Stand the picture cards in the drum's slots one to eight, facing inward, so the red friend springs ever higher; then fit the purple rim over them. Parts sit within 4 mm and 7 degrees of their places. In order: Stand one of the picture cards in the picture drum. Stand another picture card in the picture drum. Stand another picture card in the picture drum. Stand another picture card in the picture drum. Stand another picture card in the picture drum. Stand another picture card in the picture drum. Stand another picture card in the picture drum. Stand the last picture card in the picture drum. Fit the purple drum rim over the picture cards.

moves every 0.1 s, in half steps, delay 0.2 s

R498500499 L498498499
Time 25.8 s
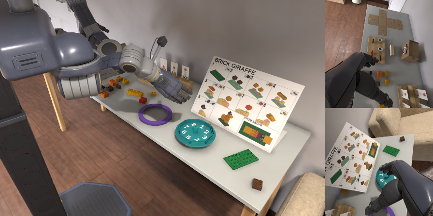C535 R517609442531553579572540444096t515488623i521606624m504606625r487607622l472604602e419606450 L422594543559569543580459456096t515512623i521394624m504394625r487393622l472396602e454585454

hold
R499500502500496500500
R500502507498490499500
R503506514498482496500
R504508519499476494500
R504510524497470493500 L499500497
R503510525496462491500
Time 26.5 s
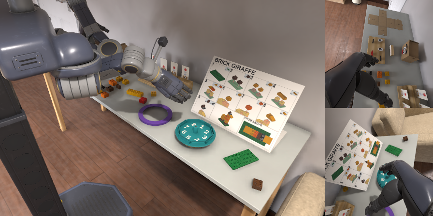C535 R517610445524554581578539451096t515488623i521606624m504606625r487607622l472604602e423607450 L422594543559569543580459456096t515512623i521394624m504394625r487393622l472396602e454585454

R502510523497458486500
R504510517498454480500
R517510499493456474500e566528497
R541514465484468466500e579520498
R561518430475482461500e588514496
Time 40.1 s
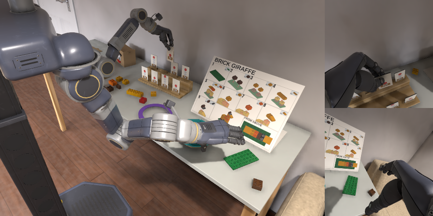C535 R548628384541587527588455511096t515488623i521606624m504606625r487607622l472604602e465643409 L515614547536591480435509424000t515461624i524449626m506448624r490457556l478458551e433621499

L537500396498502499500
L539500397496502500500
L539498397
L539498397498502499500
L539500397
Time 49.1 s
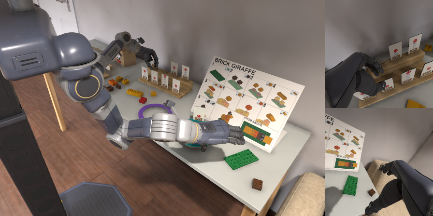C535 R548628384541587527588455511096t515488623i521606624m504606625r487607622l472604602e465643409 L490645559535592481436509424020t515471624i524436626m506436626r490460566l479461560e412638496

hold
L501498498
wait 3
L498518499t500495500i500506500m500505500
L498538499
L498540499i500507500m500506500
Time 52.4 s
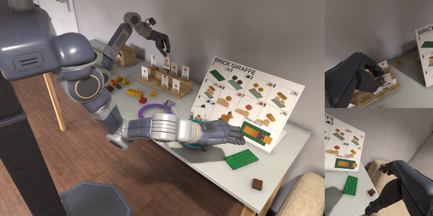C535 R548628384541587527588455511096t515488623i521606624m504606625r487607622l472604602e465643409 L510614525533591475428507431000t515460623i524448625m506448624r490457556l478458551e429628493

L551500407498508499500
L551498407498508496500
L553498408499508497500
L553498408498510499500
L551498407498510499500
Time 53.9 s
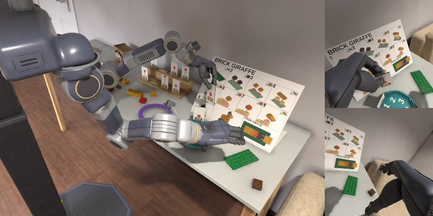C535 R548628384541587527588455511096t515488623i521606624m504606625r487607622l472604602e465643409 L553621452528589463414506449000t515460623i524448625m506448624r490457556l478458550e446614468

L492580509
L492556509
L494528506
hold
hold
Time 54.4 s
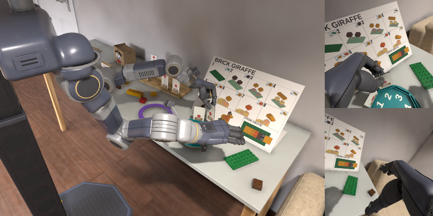C535 R548628384541587527588455511096t515488623i521606624m504606625r487607622l472604602e465643409 L554642451528588462413506450000t515460623i524448625m506448624r490457556l478458550e441621468

Lt502487495m499507496
hold
hold
hold
L496496502
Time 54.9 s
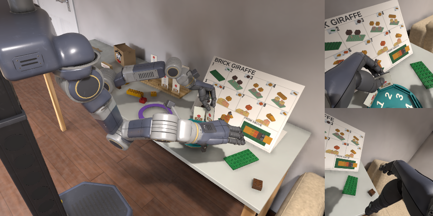C535 R548628384541587527588455511096t515488623i521606624m504606625r487607622l472604602e465643409 L554642451528588462413506450000t515461623i523448625m505448624r490457556l478458550e441621468

hold
hold
hold
L498506499500504500500
L500514500503506499500
L498516503503500499500
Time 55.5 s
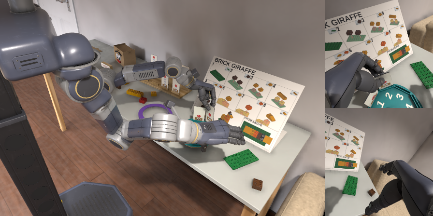C535 R548628384541587527588455511096t515488623i521606624m504606625r487607622l472604602e465643409 L554642451528588462413506451000t515461623i523448625m505448624r490457556l478458550e441621469

L493516503500494500500
L494512501502492501500
L496510500505490503500
L494508498508486503500
L492504502510480504500
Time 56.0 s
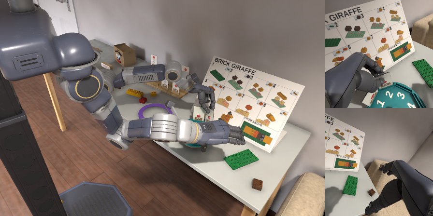C535 R548628384541587527588455511096t515488623i521606624m504606625r487607622l472604602e465643409 L553647452528590466415507448000t515461623i523448625m505448624r490457556l478458550e440622468

L487500506510472504500
L482498510506466502500
L479500511503464499500
L477500509503464499500
L477500509503464499500
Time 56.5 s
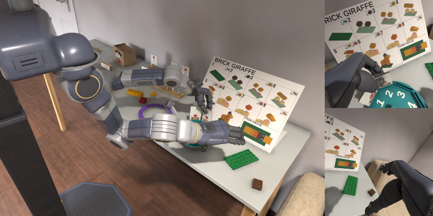C535 R548628384541587527588455511096t515488623i521606624m504606625r487607622l472604602e465643409 L550648454534592479432509427000t515461623i523448625m505448624r490457556l478458550e440622464

L476500508503462499500
L476498508503462499500
L475498506503464499500
L476498504501468498500
L480498502501474498500
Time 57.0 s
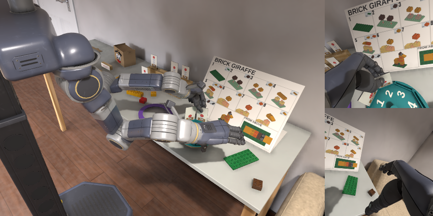C535 R548628384541587527588455511096t515488623i521606624m504606625r487607622l472604602e465643409 L545648457539592495461511409000t515461623i523448625m505448624r490457556l478458550e440620459

L487498501503484499500
hold
hold
hold
hold
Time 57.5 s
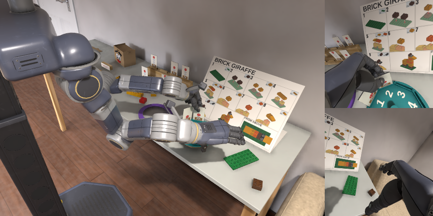C535 R548628384541587527588455511096t515488623i521606624m504606625r487607622l472604602e465643409 L543648458540592501473513405000t515461623i523448625m505448624r490457556l478458550e441619457

L497500501
Lt502488496i498509496
hold
L497500501
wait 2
L497500501500498500500t501493498i499504499m500503499
L494500501500494500500t499500500i499500500m500501500
L493498500500494500500t500502500i500499500m500499500
L494496501500496500500t500503500i500497500m500497500
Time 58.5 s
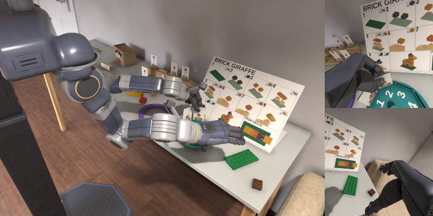C535 R548628384541587527588455511096t515488623i521606624m504606625r487607622l472604602e465643409 L542648458540592502475513404000t515462624i524448625m505448624r490457556l478458550e441618457

L496478500t500503500i500496500m500496500
L497454501t500507500i500490500m500492500r500501502l500501501
L496430507t500506500i500491500m500492501r500504504l501502505
L492422521498502499500i500493500m501493501r500501505l500501504
L483444553497510501500r500501503l501502504
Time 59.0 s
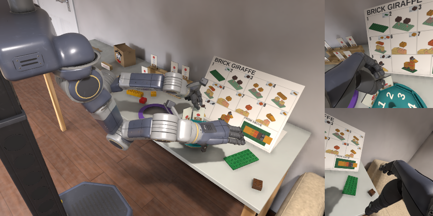C535 R548628384541587527588455511096t515488623i521606624m504606625r487607622l472604602e465643409 L542639458540592502476513404014t515469624i524439625m505440624r490458558l478459552e442616456

L475476586497516501500r500499504l501501504
L469494601498518499500l501501504
L468498603499518497500r500499503
L469500601499518497500r500500502l500500502
L469498598498516499500e469528554
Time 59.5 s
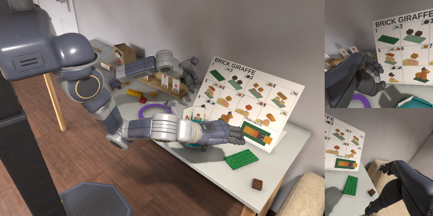C535 R548628384541587527588455511096t515488623i521606624m504606625r487607622l472604602e465643409 L536632479540591495464511407019t515470624i524436625m506436625r490458563l479461558e436626468

L469498598498516499500r500501501
L469500601498518499500r500501501
L469500601498518499500
L469502601498518499500
L470508600497518498500
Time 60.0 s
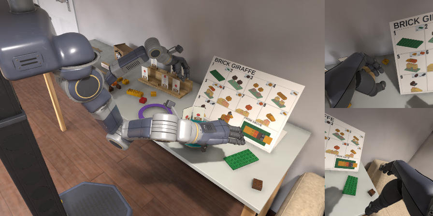C535 R548628384541587527588455511096t515488623i521606624m504606625r487607622l472604602e465643409 L528632506540591487449510415019t515470624i524436625m506436625r490459565l479461560e429632481

L472516598497518498500
L473532587498516499500
L476546572500512500500
L484548544500506500500
L493542519501502498500
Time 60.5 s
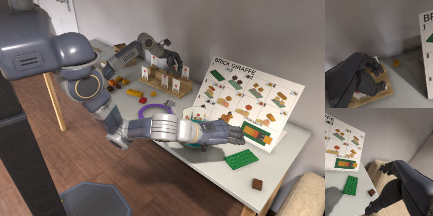C535 R548628384541587527588455511096t515488623i521606624m504606625r487607622l472604602e465643409 L521639531538590479437508423019t515470624i524436625m506436625r490460566l479461560e423633491

L498526503
L497508501500500500500
hold
hold
L498518499t500497500i500504500m500504500
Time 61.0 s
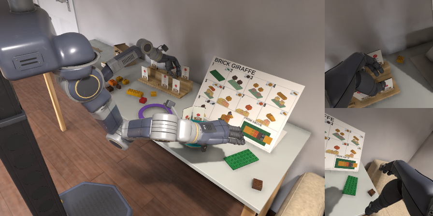C535 R548628384541587527588455511096t515488623i521606624m504606625r487607622l472604602e465643409 L521645533538590478436509424019t515470624i524436625m506436625r490460566l479461560e421635491

L501538498t500496500i500505500
L499540497i500505500m500505500
L498530499t500497500i500505500m500505500
L498520499t500497500i500505500m500505500
L497510501t500497500i500505500m500505500
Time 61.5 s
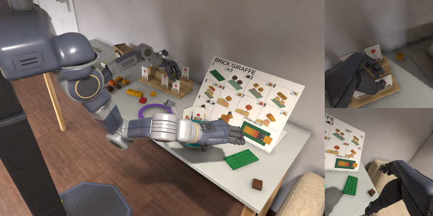C535 R548628384541587527588455511096t515488623i521606624m504606625r487607622l472604602e465643409 L521653533537590478436508424010t515466624i524442625m506442625r490460566l479461560e419636490

L497504501t500497500i500505500m500505500
Lt500497500i500505500m500505500
Lt500497501
L498498499t500499499i499502499m500501499
Lt501492497i498504498m500503498r500500499l500500499
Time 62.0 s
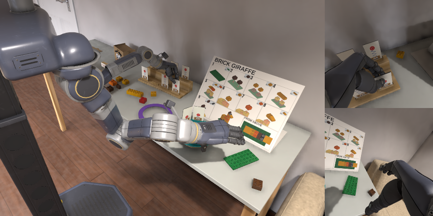C535 R548628384541587527588455511096t515488623i521606624m504606625r487607622l472604602e465643409 L521655533538590478436509424000t515464625i524448626m506448626r490460566l479461560e419637489

Lt501485494i498507497m499506496r500500497l501500497
L498494499t502483494i498507497m499507496
L498476499i498508497r500500497l501499497
L498452499r500500497l501500497
L499426494
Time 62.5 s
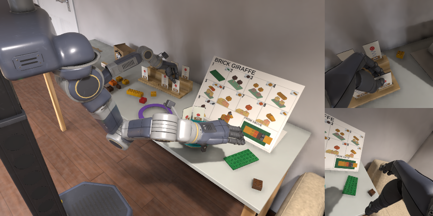C535 R548628384541587527588455511096t515488623i521606624m504606625r487607622l472604602e465643409 L521653533538590478436509424000t515461624i523449625m506449625r490460562l479461557e419636490

L503408488500502500500r500500497l500500498
L508402476500504500500
L513402464498504499500r499499497l500499498
L519412448498506499500
L523424434498508499500
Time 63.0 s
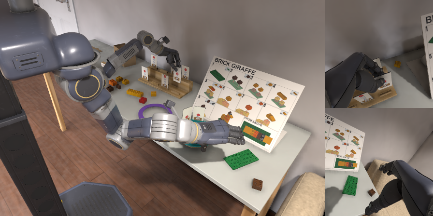C535 R548628384541587527588455511096t515488623i521606624m504606625r487607622l472604602e465643409 L523630528538590477434509425000t515461624i523449625m506449625r490460559l479460553e427630492

L529442419498510499500r500499499l500499499
L535456411497510498500
L536472405497510498500
L536484405497510498500t501485495r500499499l500499499
L537492403497512498500
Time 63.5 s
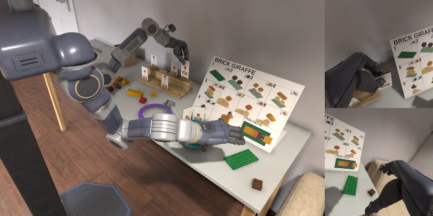C535 R548628384541587527588455511096t515488623i521606624m504606625r487607622l472604602e465643409 L532615506537589472428508431000t515461624i523449625m506449625r490458557l478459552e436623488

L537496403497512498500
L537500403497510498500
L537498403497510498500
L537498403498512499500
L537500403498512499500
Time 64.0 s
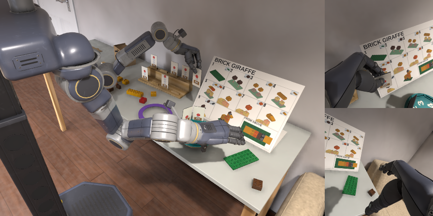C535 R548628384541587527588455511096t515488623i521606624m504606625r487607622l472604602e465643409 L543614479534588466422507438000t515461624i523449625m506449625r490458556l478458551e441619479

L535508404497510498500
L534518408497510498500
L527546427497508498500
L518574450497506498500
L507592478498504499500
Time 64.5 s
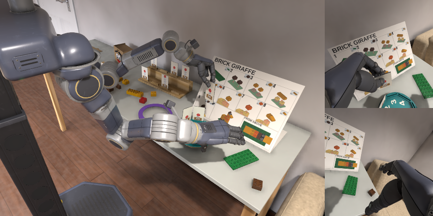C535 R548628384541587527588455511096t515488623i521606624m504606625r487607622l472604602e465643409 L553622453531586461416506446000t515461624i523449625m506449625r490458556l478458551e445614470

L497590501
L494576510
L495556508
L495528504
hold
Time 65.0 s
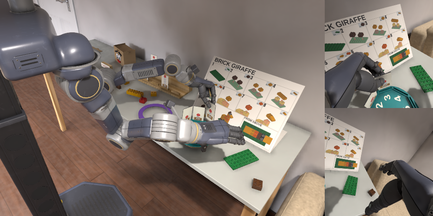C535 R548628384541587527588455511096t515488623i521606624m504606625r487607622l472604602e465643409 L554641452531586460415506448000t515461624i523449625m506449625r490458556l478458551e440622469

hold
Lt501485494m500506498r499499500
hold
L497502501499502497500
L499508502498506496500
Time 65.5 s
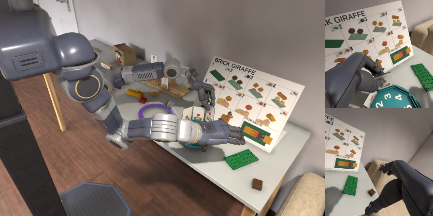C535 R548628384541587527588455511096t515488623i521606624m504606625r487607622l472604602e465643409 L554642452531586460415506447000t515461624i523449625m506448625r490457556l478458551e439622469

L497514505498504496500
L494514506499496497500
L493512503500490500500
L496510500503492502500m500507496
L496510500507490504500
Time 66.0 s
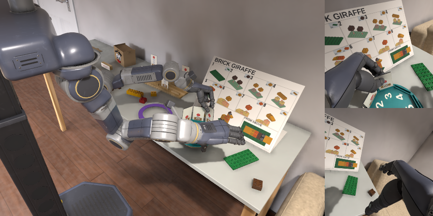C535 R548628384541587527588455511096t515488623i521606624m504606625r487607622l472604602e465643409 L553646453533585459416507446000t515461624i523449625m506448626r489457556l478458551e438624469

L493506500510484504500
L487502501510476504500
L484502507508470503500
L480500509504468500500
L479498511503466499500
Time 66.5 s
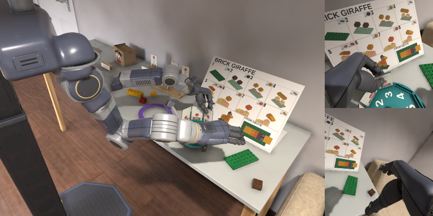C535 R548628384541587527588455511096t515488623i521606624m504606625r487607622l472604602e465643409 L552648454536589472427509433000t515461624i523449625m507448625r489457556l478458551e437624466

L479498508503464499500
L477498507503464499500
L475498506501466498500
L477498507501466498500
L478500505503468499500
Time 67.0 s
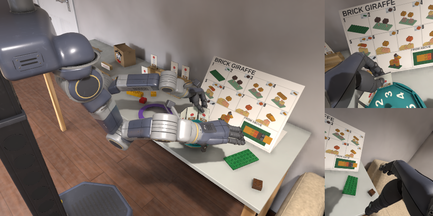C535 R548628384541587527588455511096t515488623i521606624m504606625r487607622l472604602e465643409 L546648457544589487452511413000t515461624i523449625m507448625r489457556l478458551e437625462

L480498502503470499500
L484498499502478501500
hold
hold
hold
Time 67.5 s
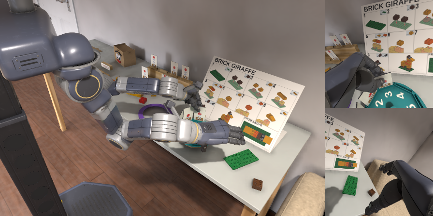C535 R548628384541587527588455511096t515488623i521606624m504606625r487607622l472604602e465643409 L543648458546589499473513405000t515461624i523449625m507448625r489457556l478458551e438622458

L494500501500498500500t501492498i499504499m499504498
L494500501500496500500t499500500i500501500m500501500
L494500501500496500500t500502500i500499500m500498500
L496494500498496499500t500502500i500496500m500497500
L496474500t500503500i500494501m500496500
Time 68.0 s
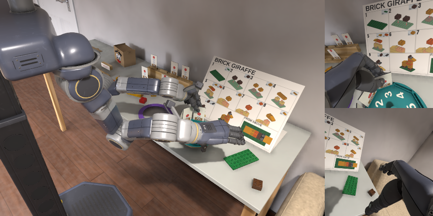C535 R548628384541587527588455511096t515488623i521606624m504606625r487607622l472604602e465643409 L542648458546589500475513404000t515463624i523448626m507448626r489457556l478458551e438622457

L496450502t500508500i500489500m500490500r500501502l500501501
L494428517t500507500i500491499m500490500r500500504l501503503
L489418536500504500500t500504500r500501504l500501504
L482442569500508500500l500501503
L477476597500512500500r501503504l500499504
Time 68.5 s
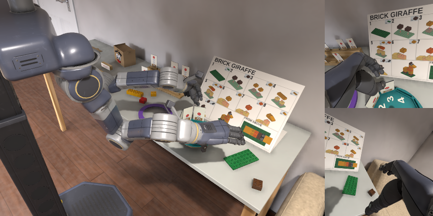C535 R548628384541587527588455511096t515488623i521606624m504606625r487607622l472604602e465643409 L541634462546589499475512404019t515471624i523437625m507436625r490458560l478460554e440620459

L473496611498514499500r501502504l501501504
L473500611498514499500r500501504l501501504
L473502611498514499500r500500502
L474500609498514499500r500500502
L473500611498514499500
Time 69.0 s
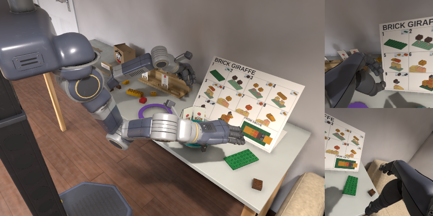C535 R548628384541587527588455511096t515488623i521606624m504606625r487607622l472604602e465643409 L535631490546589492463511408020t515471624i523436625m507436625r490460565l479461559e433629472

L473500611498514499500
L473502611500514500500e484506551
L476500610500514500500
L476500610498514499500
L474500609498512499500
